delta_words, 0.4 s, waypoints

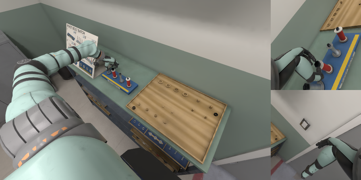R 506 73 -25, 0 100 0, 64 0 76, 81, tips 13 -10 103, 18 89 104, 3 90 105. L -183 488 587, -2 100 -1, -87 -2 -49, 13, tips 14 -21 91, 14 -57 91, 6 -36 62. Base. Head 40 47. Camera 581, -4 77 63, 100 6 0

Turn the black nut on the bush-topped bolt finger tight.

R right 2 down 1 L right 1 near 2 ccw 40 close 1t500500500i500500500m500500501 B500500500
